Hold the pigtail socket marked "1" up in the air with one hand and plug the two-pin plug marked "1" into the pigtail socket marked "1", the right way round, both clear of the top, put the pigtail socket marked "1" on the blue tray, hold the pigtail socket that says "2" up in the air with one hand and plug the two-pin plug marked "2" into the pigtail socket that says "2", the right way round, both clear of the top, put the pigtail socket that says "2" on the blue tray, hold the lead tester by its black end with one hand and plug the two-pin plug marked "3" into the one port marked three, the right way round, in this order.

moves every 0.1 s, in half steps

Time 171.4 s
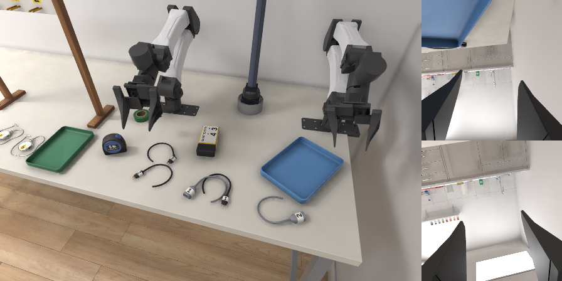C543 R440623395489529405599502489075 L592627382475552418586472456075

R500500500500500500466
R503500492504502496500
R509498481512506486500
R523496460522514477500
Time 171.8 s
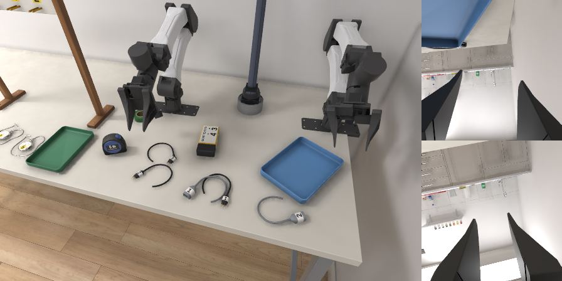C543 R441623393488535407599497487041 L592627382475552418585472456075

R540498441534522469500
R563508424541530467500
R581522416546538473500
R598534420543540484500
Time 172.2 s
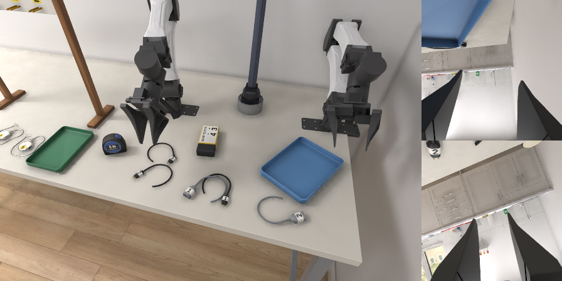C543 R453624380480560423592485464041 L592627382475552418586472456075

R607542427537538496500
R611550440527532505500
R611558449518528513500
R590560465511520515500
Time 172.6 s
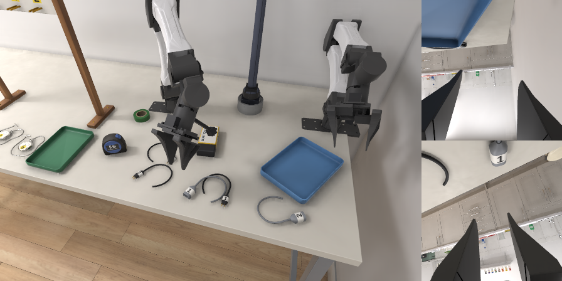C543 R470632369465570438584494446041 L592627382475552418586472456075

R566556480505512512500
R537540490500506506500
hold
R507506496
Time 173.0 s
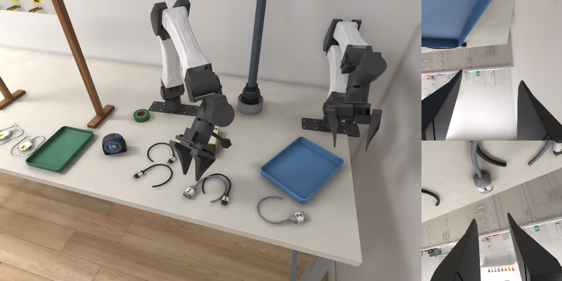C543 R479640367458569441581499441041 L592627382475552418585472456075

hold
hold
R496522496503500500500
R488554492508500500500
R486568494510498499500
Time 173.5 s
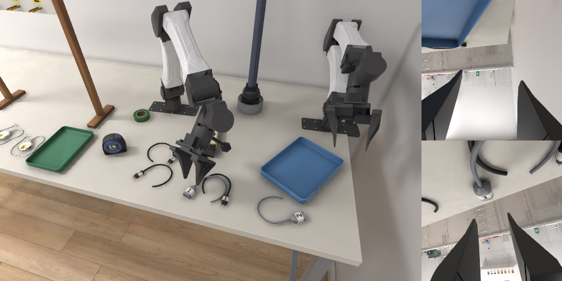C543 R478645366458571443581501442041 L592627382475552418586472456075

R486560500
R491546503
R499544501
R501542501
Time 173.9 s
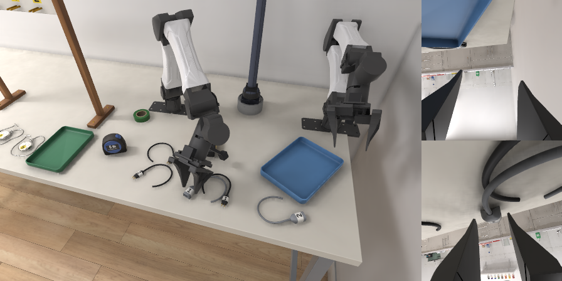C543 R477654366459572444581501442041 L592627382475552418585472456075

R497534503503500500460
R496522504
hold
R509522497
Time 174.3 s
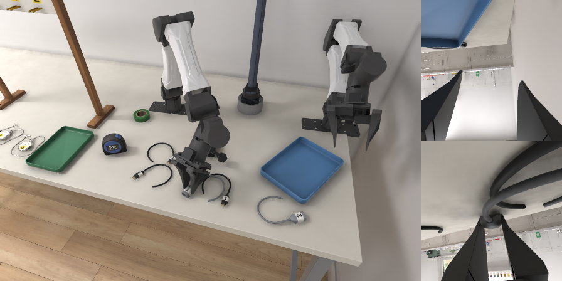C543 R476655366457571444581503442024 L592627382475552418586472456075

hold
hold
R503498497502500496500 L486486491506498503460
R497474494501498499500 L470468479510496507500
R493450496503492497500 L439450455515496510500
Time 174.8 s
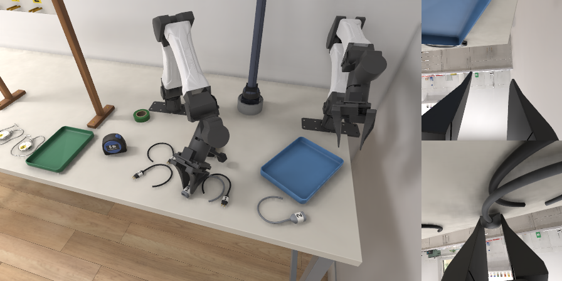C543 R475653366457571444581504442024 L589625380475554420586475456039

R490432501504486493500 L414442438518494513500
R480422511505476490500 L392448426518492513500
R468424522506466489500 L384464428518492511500
R464436528505458490500 L375488436519492509500
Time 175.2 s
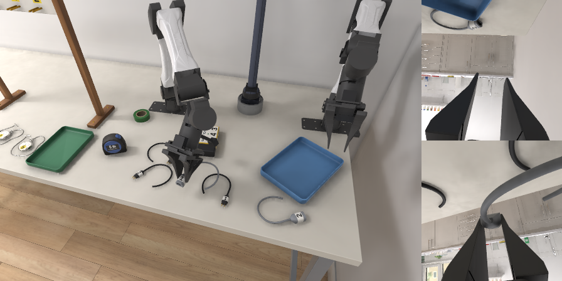C543 R471642368468575443589503454024 L571615368473560425590487458035

R462450533503454492500 L370502443517492506500
R465464538500452494500 L363512453514492506500
R468470539494452497500 L360522461510494505500
R475474535490456498500 L360532470508494503500
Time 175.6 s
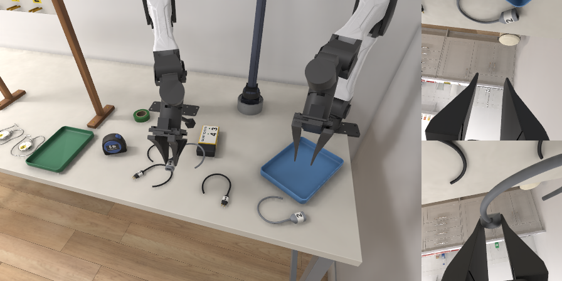C543 R465634374489577437598499482024 L547616359474566430592495461035

R479476528489460500500 L359544478508494503500
R484482518490470501500 L365554490506494503500
R488488514491478503500 L371566500506494503500
L379574509
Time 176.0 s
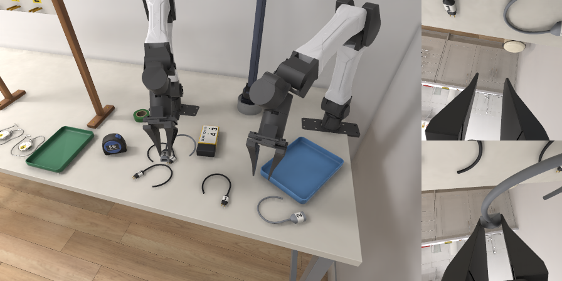C543 R462631379503573432600499504024 L522626356476569432594498465035

R497496503496494501500 L389580513503496503500
R499496499497498500500 L415574514
L440562512
L470536506500498500500
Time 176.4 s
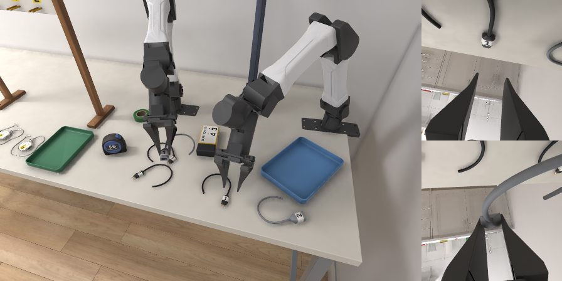C543 R462631379505572431600499506024 L505639358476570432594500467035

L486516502
hold
hold
L493534501497502500500
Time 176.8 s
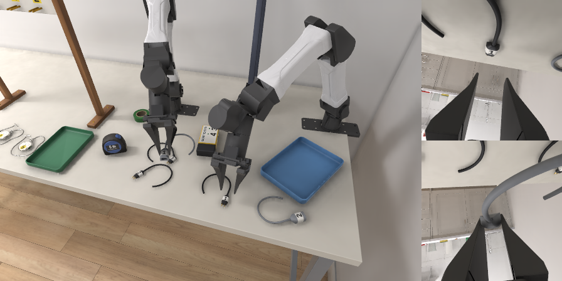C543 R462631379504572431600499506024 L504641359477570432594500467035

L490564504496504501500
L494572505
L501556504
L501532501
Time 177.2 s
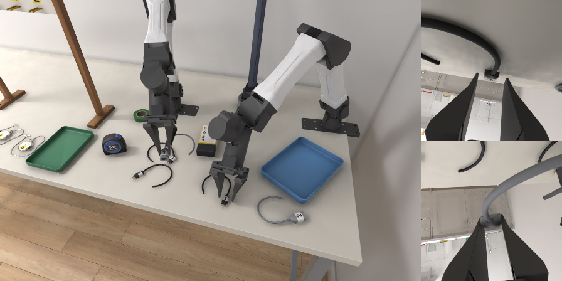C543 R462631379504572431600499506024 L503651359475568431594500466035

L500520500499500499465
L500522500
hold
hold
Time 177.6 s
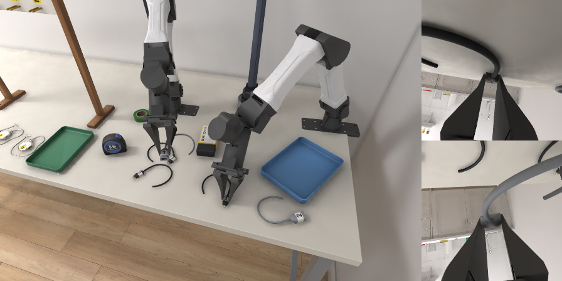C543 R462631379504572431600499506024 L503651359476567430594499466016

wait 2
R514490503500488500500 L504484502504508496500
R529484508501474501500 L510444502506516495500
R550476516506458503500 L529406517510536488500
R573468522506444503500 L550382530515556484500
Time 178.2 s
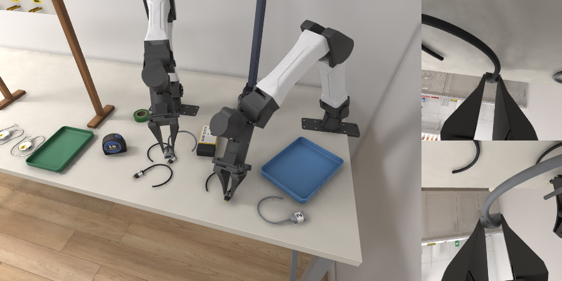C543 R466630381513574434598500519024 L506645360473572436590496457016

R589462531504432502500 L565382549518572481500
R591462536501428499500 L570396563516578485500
R592462543500428497500 L574412576516582491500
R593458547499428496500 L574416582513584496500
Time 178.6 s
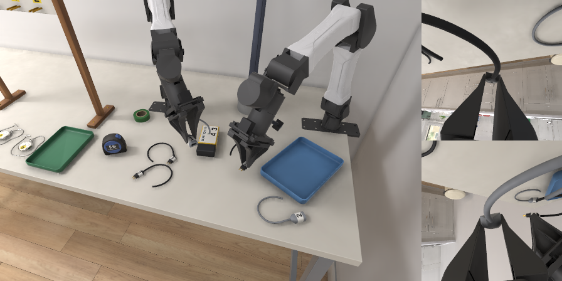C543 R482624388540576449580499560024 L518626371455581462558494419016

R595456549497428494500 L569424589510582505500
R596454550495428491500 L562428596508582512500
R600452552495430488500 L550430601504580521500
R597452551495438488500 L535430599500574527500
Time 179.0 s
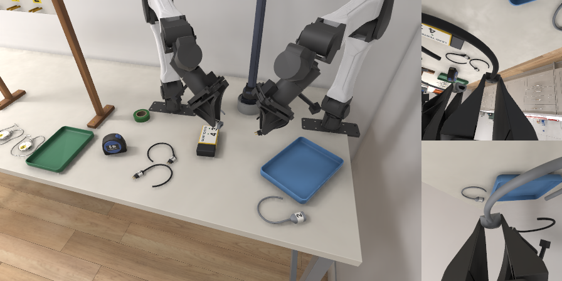C543 R500616398562573472544498590024 L530612387438579495508500400016

R586460537496454490500 L511442585498560527500
R569474521497472491500 L492458565498542521500
R541486506 L489480535497520511500
hold
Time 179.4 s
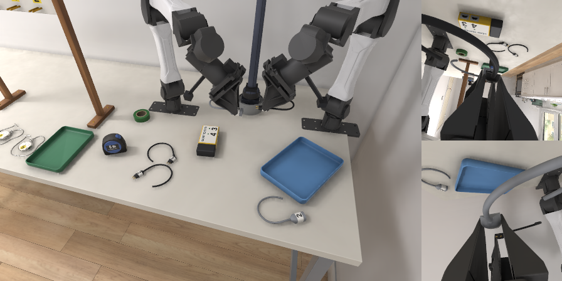C543 R513611403570570485524497597024 L530603400429570514479498402016

R507494499499498499500 L500496508500504503500
L500496503
hold
hold
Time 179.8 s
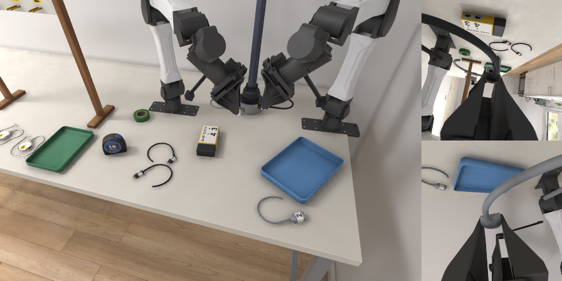C543 R513611403570569485523497597024 L530603400429569515478498403016

L492512500499504501500
L482524498499508501500
L476530498499510501500
L475526499499508501500
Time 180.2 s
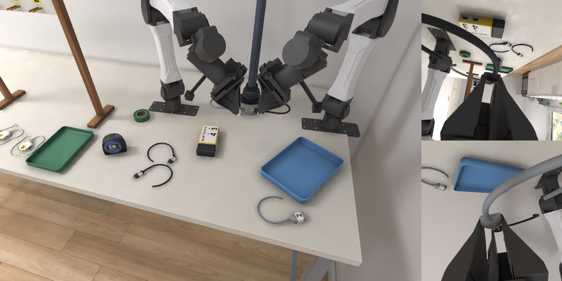C543 R513611403570569485523497597024 L527606400429569516475497403016

L480516499
L483508499
hold
hold
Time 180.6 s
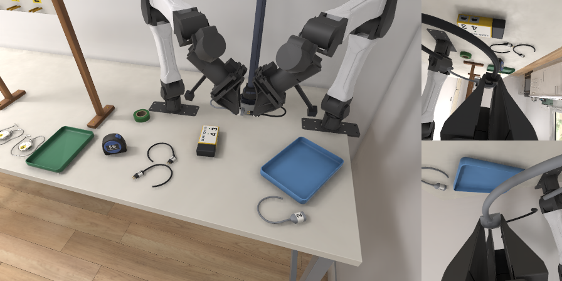C543 R513611403570569485523497597024 L525608400429569517473496404016

hold
L497498503499502501500
L496496504
L491496503
L486496500499500501500
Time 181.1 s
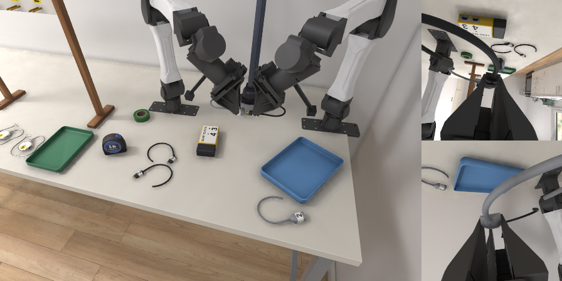C543 R513611403570569485523497597024 L524608400430569518472496404016

L483496499
L483496499
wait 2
L493498498499500501500
hold
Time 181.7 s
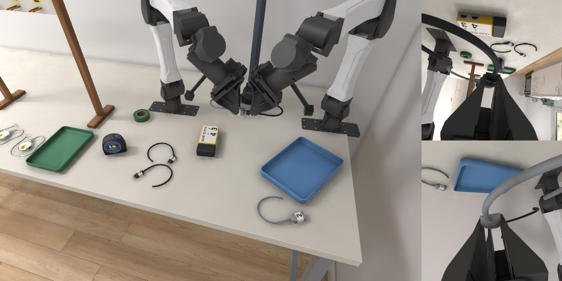C543 R513611403570570485523497597024 L522608401430569517472496404016

R510492496496498496500 L489494500498500504500
R529476487491492487500 L466478504498508515500
R552458479481486477500 L437456512495516530500
R574438474473478465500 L407430521494526544500
R594420469465470454500 L384406531491534558500
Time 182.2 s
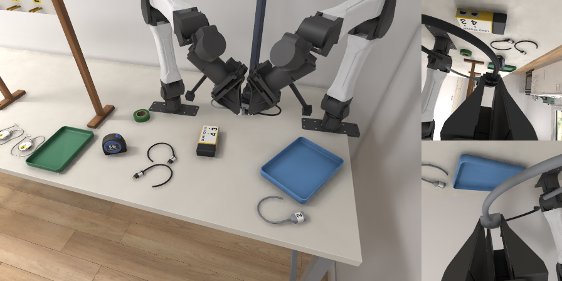C543 R514610403572568485522498598024 L520607401428567518472496404016

R617396464455462443500 L361380545488544575500
R637374465449454433500 L345358557484552586500
R641370464446452430500 L344354558484554589500
R640370462 L344354558
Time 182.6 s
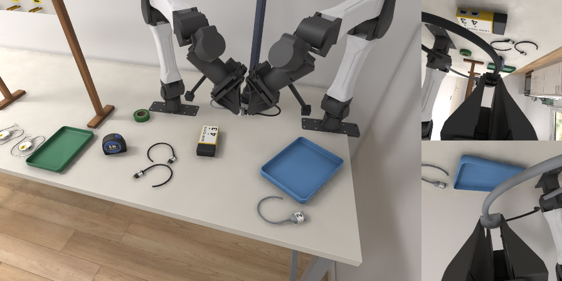C543 R514610403573567486521497598024 L519607401428566519472497404016

hold
hold
hold
L358354559483556587500
hold
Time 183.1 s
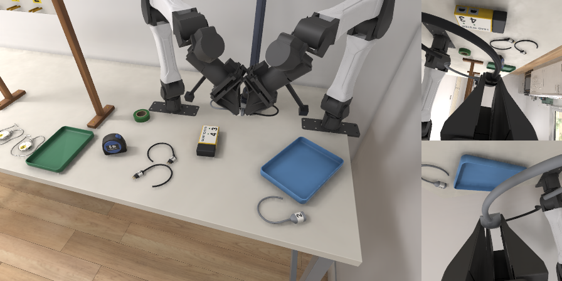C543 R514610402573567486522497597024 L518607401427566518473496404016

hold
R637374465446454436500 L361358553483554584500
R633378464447456437500 L365362549484552583500
hold
R633378464
L365362549483552581500
R626384465450458440500 L370366545483548579500
R593412468462470456500 L393388520485534566500
R555446474475486474500 L422414493486516549500
R515474486489498491500 L454436472485500533500
R482498498500510506500 L482456454485486519500
